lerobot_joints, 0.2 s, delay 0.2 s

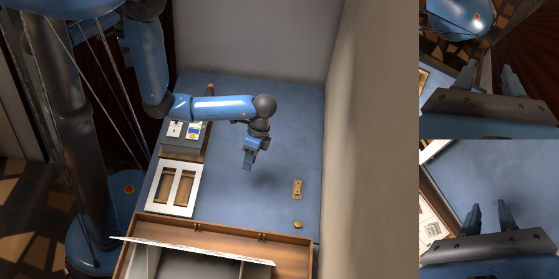R joints 41 -4 102 -12 -106 16, 275 -443 927, -24 -6 -97, 83 50 -24, 35. L joints 3 -36 130 0 -94 -24, 215 223 948, 0 0 -100, 36 93 0, 53. Torso joints 833. Base. Camera -441 -1192 2214, 39 53 -75, 80 -60 0
{"right_j1.pos": 40.8, "right_j2.pos": -4.4, "right_j3.pos": 102.1, "right_j4.pos": -12.0, "right_j5.pos": -106.0, "right_j6.pos": 16.1, "right_grip.pos": 37, "left_j1.pos": 2.9, "left_j2.pos": -36.0, "left_j3.pos": 129.8, "left_j4.pos": 0.0, "left_j5.pos": -94.1, "left_j6.pos": -23.9, "left_grip.pos": 56, "t1.pos": 832.9, "forward.pos": 0.0, "left.pos": 0.0, "turn_left.pos": 0.0}

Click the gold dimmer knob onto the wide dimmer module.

{"right_j1.pos": 50.4, "right_j2.pos": 3.4, "right_j3.pos": 92.6, "right_j4.pos": -9.8, "right_j5.pos": -100.3, "right_j6.pos": 31.8, "right_grip.pos": 37, "left_j1.pos": 2.8, "left_j2.pos": -35.9, "left_j3.pos": 129.8, "left_j4.pos": -0.1, "left_j5.pos": -94.1, "left_j6.pos": -23.9, "left_grip.pos": 56, "t1.pos": 832.9, "forward.pos": 0.0, "left.pos": 0.0, "turn_left.pos": 0.0}
